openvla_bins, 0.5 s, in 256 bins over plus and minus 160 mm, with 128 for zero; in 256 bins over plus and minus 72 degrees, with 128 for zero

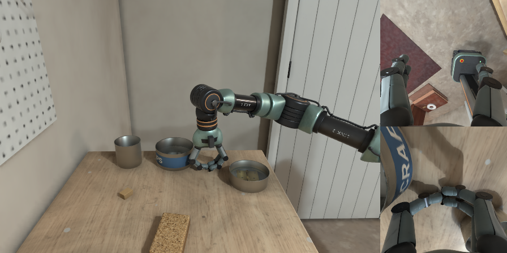R 59 134 827, 7 90 43, 98 -15 16, 0, tips 0 -11 128, 12 5 130, -12 6 130. L 761 435 123, 0 92 39, -72 -27 64, 126, tips 0 75 145, 12 -74 147, -12 -74 147. Camera 446, 0 -92 -39

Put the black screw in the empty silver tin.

127 109 120 128 128 128 1 128 129 128 128 127 128 128 127 128 128 128 128 128 128 128 255 128 128 128 128 128 128 128 128 128
